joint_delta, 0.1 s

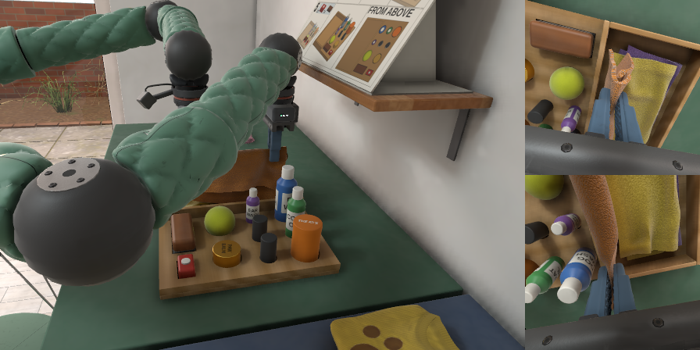R joints 90 42 -79 98 -89 100 -123, 810 -187 149, 0 0 -100, 1 100 0, 5. L joints 104 12 -94 103 102 -86 90, 635 -185 150, 0 0 -100, 1 100 0, 8. Torso joints 517. Base. Camera 587 -893 460, 25 86 -44, 97 -25 4

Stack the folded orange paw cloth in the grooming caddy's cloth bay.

R491491496500492492503495 L493510492511491507505497 B500500500
